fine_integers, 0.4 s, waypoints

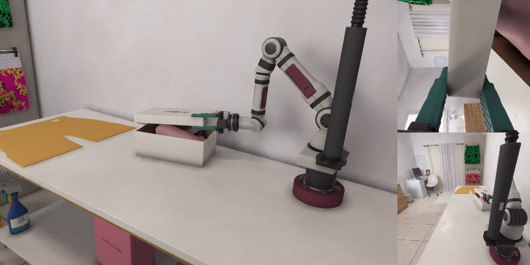R 486 75 956, 94 32 -8, -11 6 -99, 35. Camera -194 1089 1342, 51 -79 -33, -83 -56 4
48638,7506,95552,-13622,10644,-8668,3540

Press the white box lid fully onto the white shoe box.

49112,7213,93871,-13782,10497,-8262,2554
